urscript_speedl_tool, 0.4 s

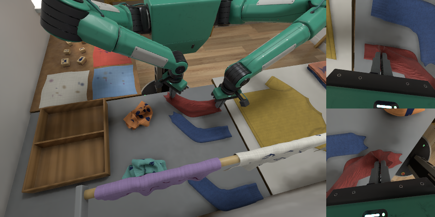R 66 621 467, 0 100 0, -74 0 67, 3. L 292 621 409, 0 100 1, -97 0 -24, 4. Base. Camera 719, 2 85 52, 100 -3 0

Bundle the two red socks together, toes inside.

speedl(in_tool([0.038, -0.018, 0.044, 0.00, 0.00, 0.00]), a=5) # right
rq_move(254) # right
speedl(in_tool([0.036, 0.019, 0.044, 0.00, 0.00, 0.00]), a=5) # left
rq_move(253) # left
set_base([0.000, 0.000, 0.000])
